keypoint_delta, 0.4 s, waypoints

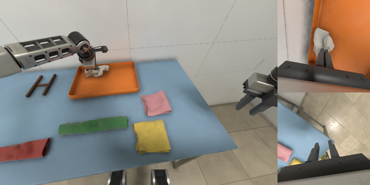R 370 312 200, 0 100 0, 85 0 -52, 30. L -249 369 519, -7 88 46, 13 47 -87, 3. Base. Head 0 49. Camera 442, 0 75 66, 100 0 0

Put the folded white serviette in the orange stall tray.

R500500500 L480521475501500501500494509 B500500500 E500500
